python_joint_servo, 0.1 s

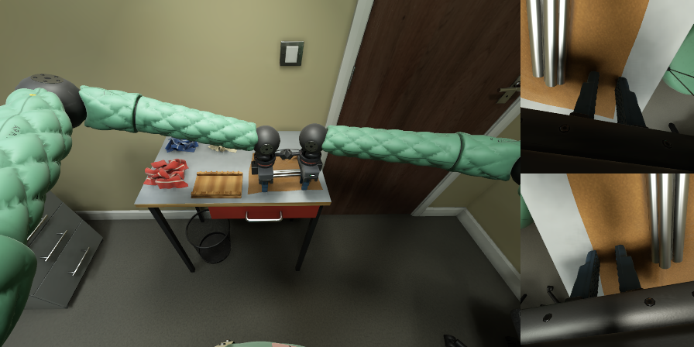R joints 75 47 -93 116 75 -82 -24, 664 -163 816, -1 0 -100, 100 7 -1, 21. L joints 89 27 -109 111 82 -72 -1, 655 -17 816, 0 0 -100, -100 -6 0, 22. Torso joints 659. Base. Head 0 46. Camera 145 -2 1418, 69 0 -72, 0 -100 0
right.servo_j([1.314, 0.822, -1.615, 2.022, 1.306, -1.438, -0.416])
right.gripper.move(0.021)
left.servo_j([1.557, 0.464, -1.904, 1.930, 1.425, -1.258, -0.015])
left.gripper.move(0.022)
torso.move(0.659)
base.move(0.000, 0.000, 0.000)
head.move(-0.001, 0.800)

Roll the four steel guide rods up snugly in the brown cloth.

right.servo_j([1.311, 0.821, -1.616, 2.020, 1.302, -1.436, -0.416])
left.servo_j([1.553, 0.466, -1.903, 1.929, 1.423, -1.252, -0.016])
